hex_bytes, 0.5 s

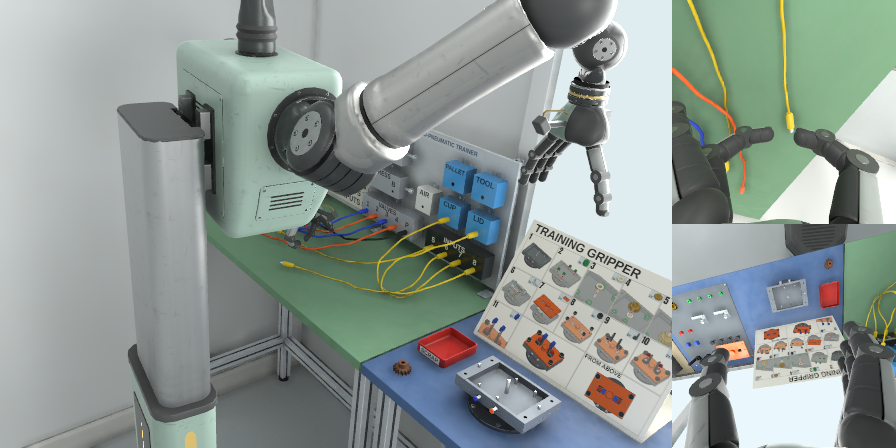R 406 370 976, 0 100 0, -49 0 87, 126, tips 0 -75 145, 23 74 147, 0 74 147, -23 74 147. L -44 766 1505, -3 99 10, -57 6 -82, 20, tips 0 20 129, 23 -103 129, 0 -18 130, -23 -101 131. Base. Camera 1707, 3 42 91, 100 -6 0

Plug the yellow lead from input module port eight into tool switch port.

7F97FF80380080080000080080080080080080080080080080080080077383D9D57D980667BD6C800800800800800800800800800800800800800800800
